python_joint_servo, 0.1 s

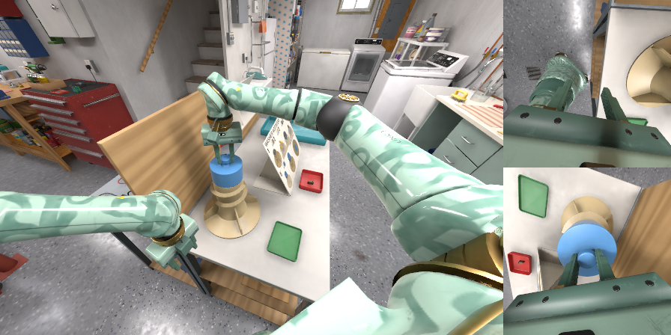R joints 96 26 -87 76 -128 116 29, 547 -155 1114, 0 0 -100, 30 95 0, 30. L joints 100 15 -120 107 107 -72 145, 379 43 959, 0 -1 -100, 55 -83 1, 55. Torso joints 408. Base. Head -26 41. Camera 119 -38 1454, 68 -34 -65, -44 -90 0
right.servo_j([1.676, 0.460, -1.516, 1.326, -2.235, 2.018, 0.498])
right.gripper.move(0.030)
left.servo_j([1.749, 0.259, -2.091, 1.866, 1.871, -1.251, 2.526])
left.gripper.move(0.055)
torso.move(0.408)
base.move(0.000, 0.000, 0.000)
head.move(-0.461, 0.712)

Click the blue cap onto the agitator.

right.servo_j([1.663, 0.459, -1.517, 1.325, -2.238, 2.007, 0.504])
right.gripper.move(0.000)
left.servo_j([1.748, 0.259, -2.090, 1.863, 1.873, -1.251, 2.523])
